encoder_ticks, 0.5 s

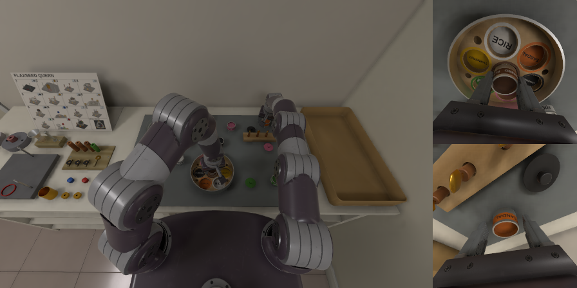R joints 7 79 1 40 -6 42 18, 691 -287 46, 29 -11 -95, 37 93 0, 68. L joints -33 24 37 102 -39 12 86, 377 18 62, 17 4 -98, -25 97 0, 47. Torso joints 721. Base. Head 0 55. Camera 16 -1 786, 57 0 -82, 0 -100 0
2132,2945,2065,2505,1977,2527,2257,68,1673,2326,2473,3211,1600,2180,3023,47,721,0,0,2048,2048,2673

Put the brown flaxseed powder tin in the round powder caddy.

2132,2947,2065,2504,1977,2525,2257,68,1672,2328,2517,3175,1567,2172,3059,37,721,0,0,2048,2048,2673
